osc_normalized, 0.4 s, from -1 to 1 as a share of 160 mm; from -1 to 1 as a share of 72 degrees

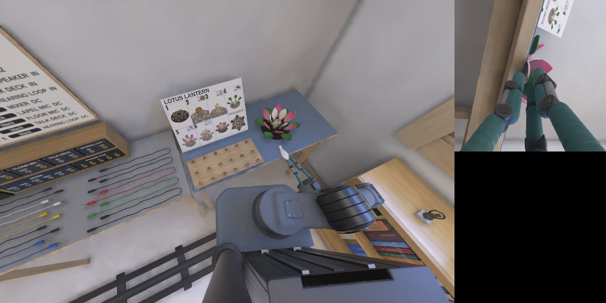R 344 -211 -9, 84 48 25, -53 71 46, 16. Base. Head -4 61. Camera 5 164 760, 48 -3 -88, -7 -100 0

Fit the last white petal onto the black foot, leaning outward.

[0.085, 0.048, 0.022, 0.001, -0.001, 0.003, 0.75, 0.000, 0.000, 0.000, 0.000, 0.000]
